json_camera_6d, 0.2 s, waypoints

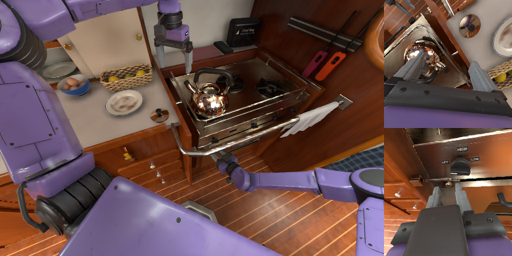R 120 126 700, -49 -45 75, 85 -42 30, 32. L -60 -227 478, 0 58 81, -92 -31 22, 94. Camera 1436, 0 -58 -81
{"right": {"position": [0.120, 0.126, 0.700], "rotation": [-0.180, -0.785, -0.593, 0.853, -0.425, 0.303], "gripper": 0.032}, "left": {"position": [-0.060, -0.227, 0.478], "rotation": [-0.383, 0.751, -0.538, -0.924, -0.311, 0.223], "gripper": 0.094}}

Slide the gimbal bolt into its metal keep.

{"right": {"position": [0.118, 0.125, 0.702], "rotation": [-0.180, -0.784, -0.594, 0.852, -0.426, 0.303], "gripper": 0.032}, "left": {"position": [-0.060, -0.227, 0.478], "rotation": [-0.383, 0.751, -0.538, -0.924, -0.311, 0.223], "gripper": 0.094}}
